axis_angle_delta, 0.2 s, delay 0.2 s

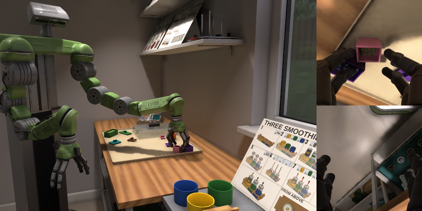R 400 -229 37, 0 0 -100, 0 100 0, 126, tips 18 -74 147, 18 74 147, -18 74 147, -18 -74 147. L 638 325 43, 0 17 -99, -99 10 1, 48, tips 19 32 147, 18 -32 147, -18 -32 147, -18 32 147. Base. Camera 1152 -887 480, -46 87 -16, 89 46 -1

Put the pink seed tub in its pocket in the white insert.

right position: 0.0 0.0 0.0; rotation: 0.67 0.74 0.00 0.1
left position: 0.0 0.0 0.0; rotation: -0.01 0.05 1.00 0.5; gripper: 3.9; thumb: 0.0 -0.5 0.0; index: 0.0 0.5 0.0; middle: 0.0 0.5 0.0; ring: 0.0 -0.5 0.0
base: 0.0 0.0 0.0
